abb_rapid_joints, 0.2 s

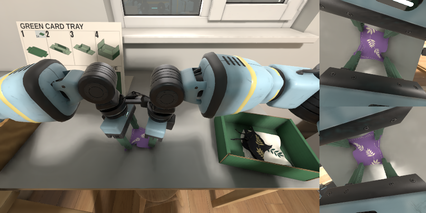R joints 130 17 -91 107 91 -79 10, 453 19 794, 4 17 -99, 98 -18 1, 52. L joints 123 36 -83 116 93 -85 -20, 453 92 795, -3 -18 -98, -99 16 0, 67. Torso joints 250. Base. Head 0 46. Camera 239 -1 1151, 70 0 -71, 0 -100 0
T_ROB_R: MoveAbsJ [129.7,17.2,-91.5,107.1,90.7,-79.1,10.2], vmax, fine, tool0;
T_ROB_R: g_MoveTo 52.2;
T_ROB_L: MoveAbsJ [122.5,36.3,-83.2,115.9,93.0,-85.5,-19.6], vmax, fine, tool0;
T_ROB_L: g_MoveTo 66.5;
Set_torso [249.8];
Set_base [0.0,0.0,0.0];
Set_head [-0.1,45.8];

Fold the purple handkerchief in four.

T_ROB_R: MoveAbsJ [129.8,17.1,-91.0,106.9,91.3,-79.4,10.1], vmax, fine, tool0;
T_ROB_R: g_MoveTo 49.0;
T_ROB_L: MoveAbsJ [121.3,36.4,-84.5,115.0,92.4,-85.4,-20.1], vmax, fine, tool0;
T_ROB_L: g_MoveTo 66.8;
Set_base [0.1,-0.1,0.0];
